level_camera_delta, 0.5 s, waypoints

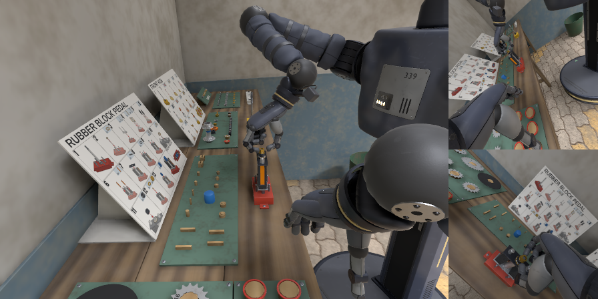R 83 317 649, 0 100 0, -99 0 -13, 8, tips 18 31 106, 17 64 108, 6 43 74, -10 41 66, -22 39 59. L 133 307 282, -1 100 0, 20 0 -98, 96, tips 15 12 123, 21 -106 124, 4 -106 125, -13 -107 122, -28 -104 102. Base. Camera 447, -3 42 91, 100 7 0

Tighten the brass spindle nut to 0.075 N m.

R485500503500501499499t501500500i500498499m500500500r500500500l500500500 L500500500 B500500500
